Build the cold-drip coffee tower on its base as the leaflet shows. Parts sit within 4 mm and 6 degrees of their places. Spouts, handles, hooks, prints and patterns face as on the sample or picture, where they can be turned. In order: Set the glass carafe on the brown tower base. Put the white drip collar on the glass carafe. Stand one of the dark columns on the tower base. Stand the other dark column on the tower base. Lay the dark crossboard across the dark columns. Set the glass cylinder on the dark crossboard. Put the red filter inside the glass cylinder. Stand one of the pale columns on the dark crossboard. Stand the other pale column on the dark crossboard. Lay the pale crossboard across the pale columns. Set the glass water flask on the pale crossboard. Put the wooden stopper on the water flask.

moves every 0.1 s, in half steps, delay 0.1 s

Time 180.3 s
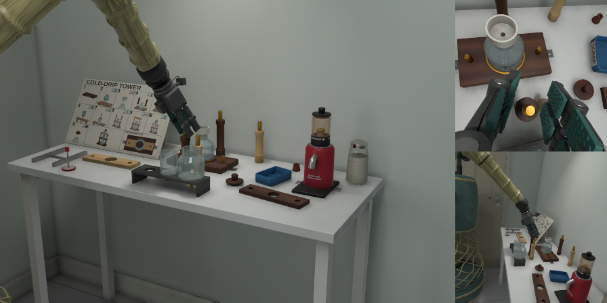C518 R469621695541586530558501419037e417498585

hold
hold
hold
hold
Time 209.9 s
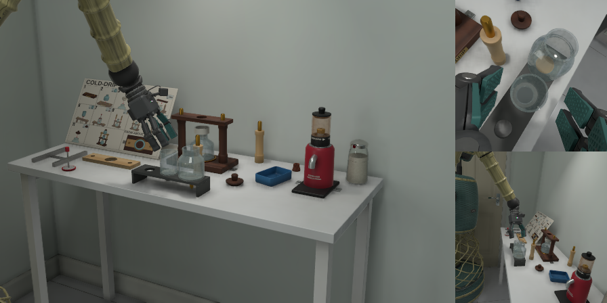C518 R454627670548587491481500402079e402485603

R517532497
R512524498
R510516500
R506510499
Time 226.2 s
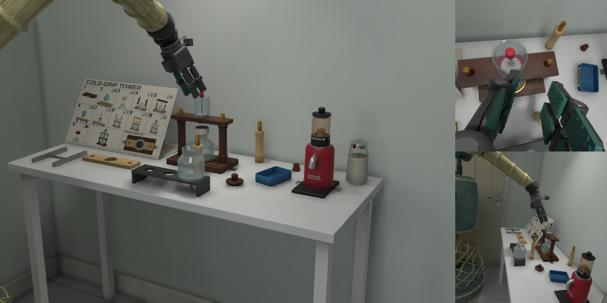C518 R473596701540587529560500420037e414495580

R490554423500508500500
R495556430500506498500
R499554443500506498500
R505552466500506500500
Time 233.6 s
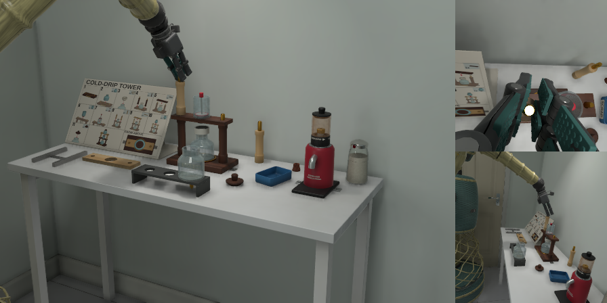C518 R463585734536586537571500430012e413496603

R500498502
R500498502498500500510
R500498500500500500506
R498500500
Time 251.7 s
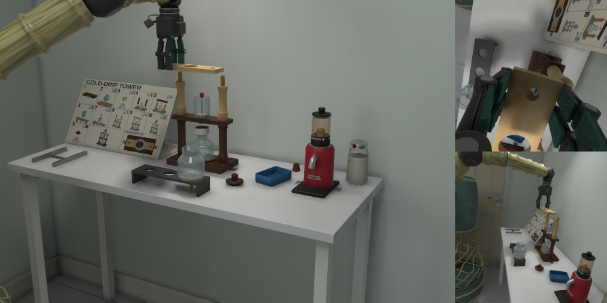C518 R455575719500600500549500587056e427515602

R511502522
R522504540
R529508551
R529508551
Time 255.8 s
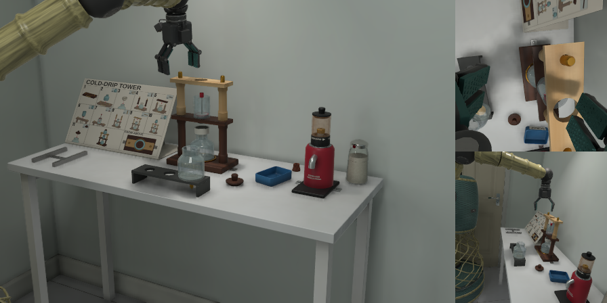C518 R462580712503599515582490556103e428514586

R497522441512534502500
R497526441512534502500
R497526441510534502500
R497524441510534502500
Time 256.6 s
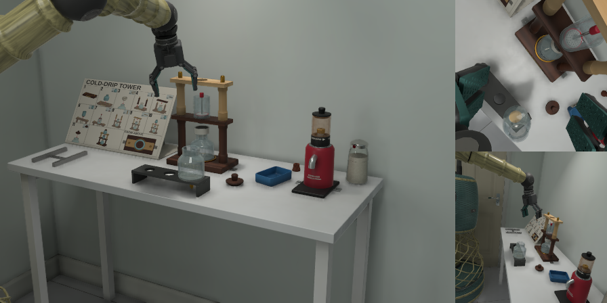C518 R461591686513595528599486503103e424514553

R499524441510534502500
R497524441510534502500
R497524439510536500500e474496443
R497524439510536500500e472498445
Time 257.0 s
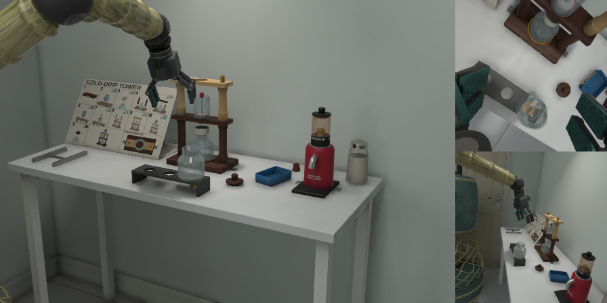C518 R461597672520593531596488475103e419514539

R497524441510534502500e476504446
R499528443510534502500
R502534446510536500500
R503542454510536500500
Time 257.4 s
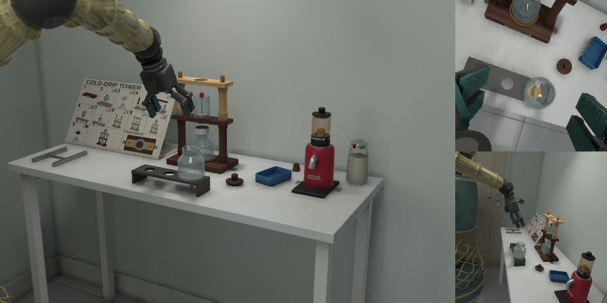C518 R461603659528590533586491449103e414516528

R506548464510534502500
R510554477510534502500
R512556490510532500500
R510544500508524499500
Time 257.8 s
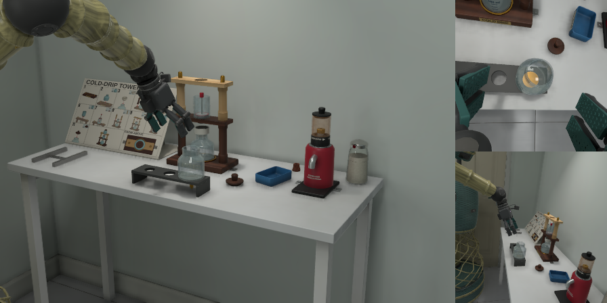C518 R462614652536588531569497428103e415518526

R508530503506518501500
R504516501
R500504500
hold
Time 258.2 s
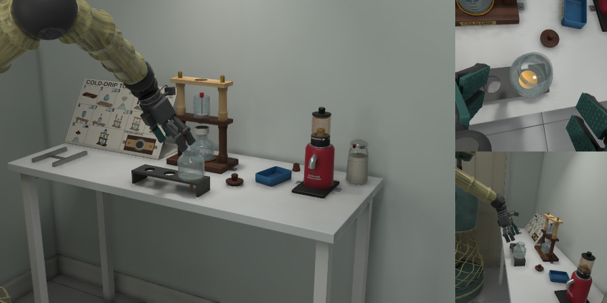C518 R464620652539587531561500421103e417520528

hold
hold
hold
R511522510
R521546519
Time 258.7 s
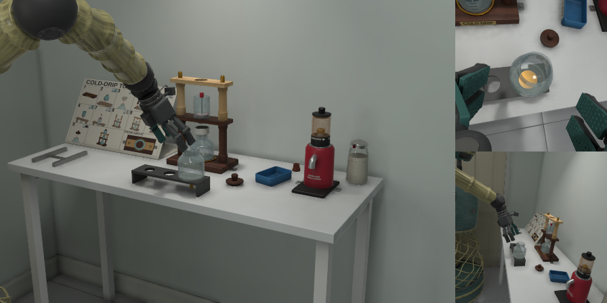C518 R464621652539587531561500421103e418520529

R529564525
R531568525
R527562522
R523550520
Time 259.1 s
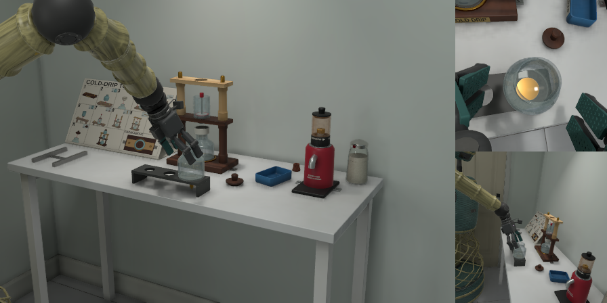C518 R470635658539587530561500421103e425525539

R516536513
R509522507
R503510505500500498500
hold
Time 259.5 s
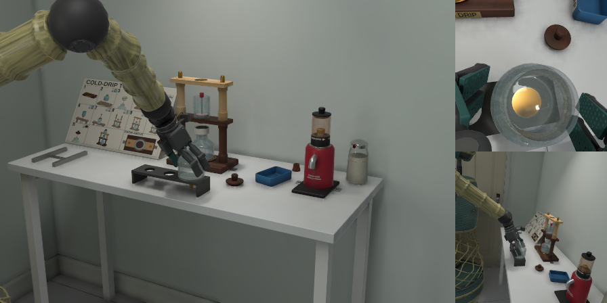C518 R474642660539587530561500421103e428528543

hold
hold
R500500500500500500472
hold
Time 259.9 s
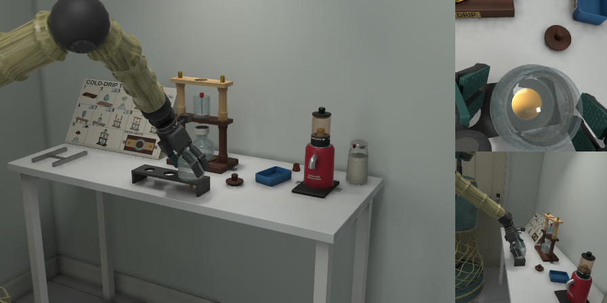C518 R474642660540587530561500421102e428528543

hold
hold
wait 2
R500488502500500500497
R498470502
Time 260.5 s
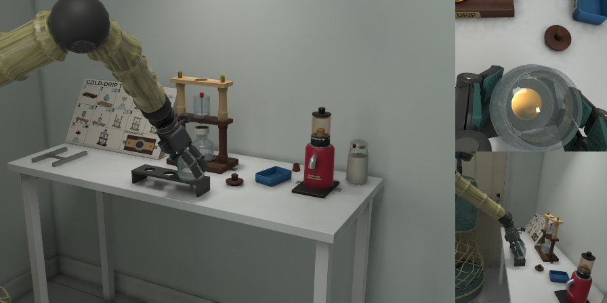C518 R474642660540587530561500421077e428527543

R498452502
R498442500
R498438500
R498432500e479478481
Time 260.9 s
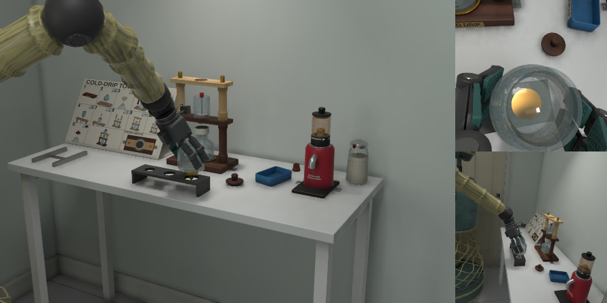C518 R474632660540587531561500421077e424522540

R498420502
R499404506
R500396514500498500500
R501396522
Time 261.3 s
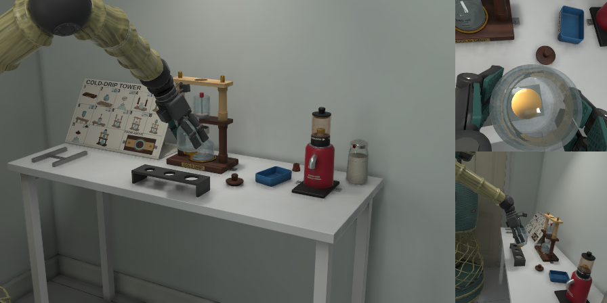C518 R474614661539587531561500421077e419516537

R503398535
R503406545
R505412559500498500500
R503420569
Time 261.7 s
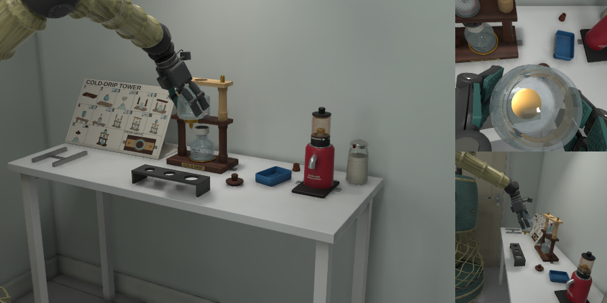C518 R475593669539587531562500422077e416508543

R506430576
R507438584500498498500
R509444588
R508450592
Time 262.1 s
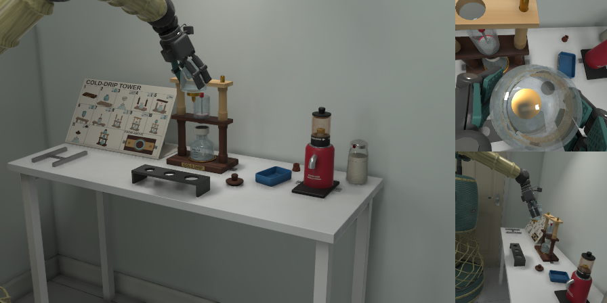C518 R476578687538587531563500423077e417502559

R508454592
R506454592500498500500
R506454590
R507458584
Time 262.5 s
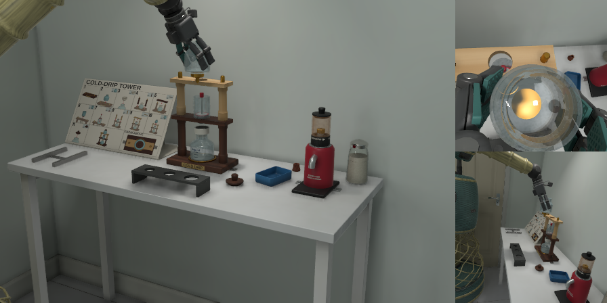C518 R478568708538587531564500423077e418500579

R505474574502498498500
R504504555
R503522533
R502524514
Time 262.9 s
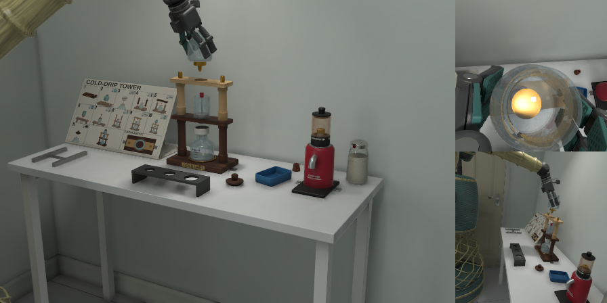C518 R479566722538587532565500424077e419501591

R499516504
R498504498
hold
hold
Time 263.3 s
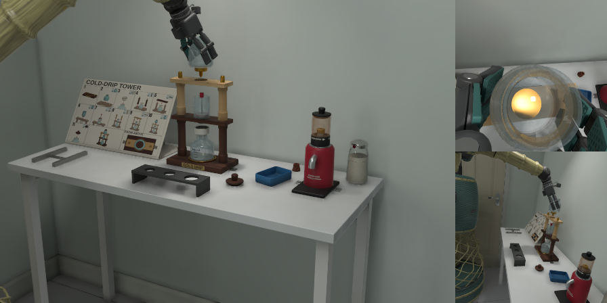C518 R480570723538587532565500424077e420502592

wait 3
R498496500
hold
hold
R498504500
R498512500
R498520500
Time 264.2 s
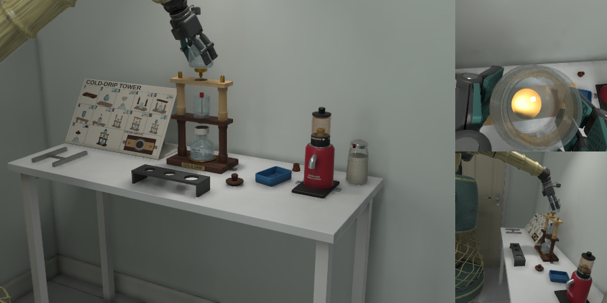C518 R479571723538587532565500424077e420502592

R498522500
R498530500
R498536500
R500530500
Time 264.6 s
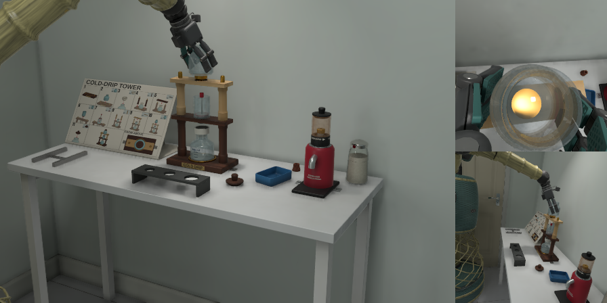C518 R479579723538587532565500424077e421504592

R500518500500500498525
R498506500
hold
hold
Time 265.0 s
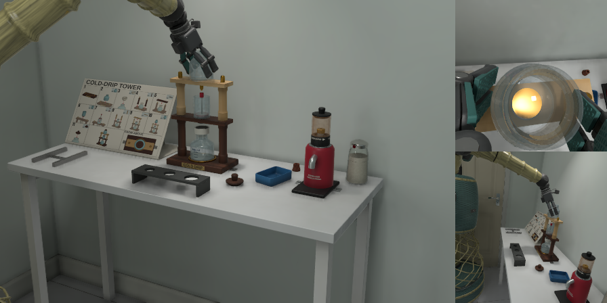C518 R479581723539586532565500424103e422505592

hold
hold
R489478492
R478454482
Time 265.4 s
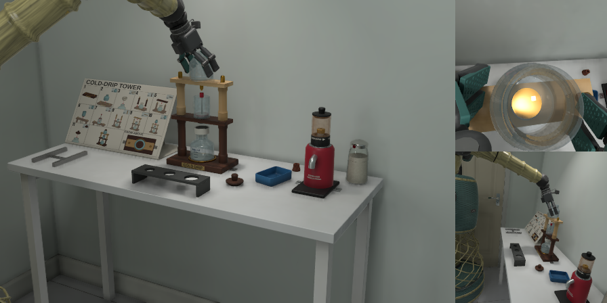C518 R479580723539586532565500424102e421504591

R469434477
R467426475
R472422473500502502500
R481424467500504502460
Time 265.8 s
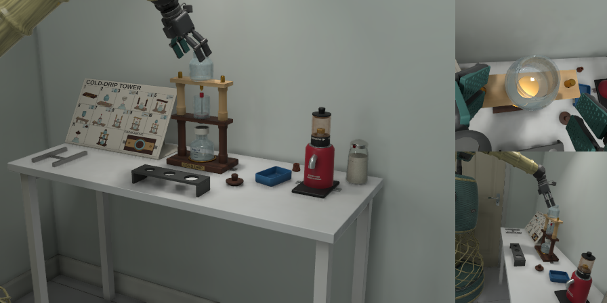C518 R472564717539586532564500423102e416497584

R502452446500504500460
R526488425500506500460
R543524420500506500460
R548548423500506500500
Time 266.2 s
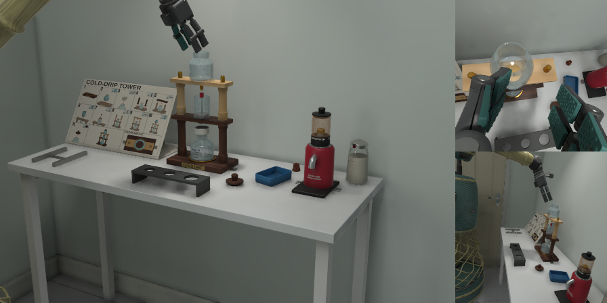C518 R477560702540586531561500421045e415497571

R548556426500506500500
R548554426500508500500
R547560430500508500500
R545566434498506498500
